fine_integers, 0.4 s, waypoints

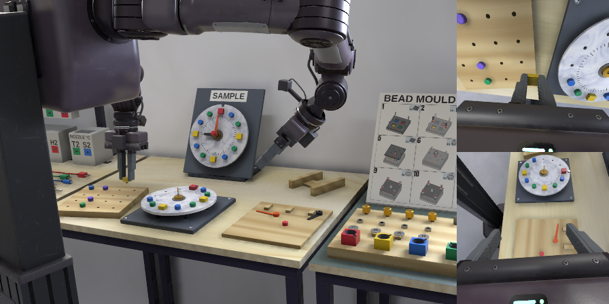R 411 -188 189, -28 64 -72, 92 40 0, 110. L 284 233 95, -15 -5 -99, 38 -92 -1, 17. Base. Camera -530 -1083 571, 65 71 -27, 73 -68 -7
41099,-18835,18851,-13427,-20389,-5415,10968,28382,23295,9502,30517,6055,-2521,1671,0,0,0

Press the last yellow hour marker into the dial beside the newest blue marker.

41073,-18886,18852,-13428,-20389,-5418,10968,32197,17000,7619,30483,5122,-3375,40,1,2,2
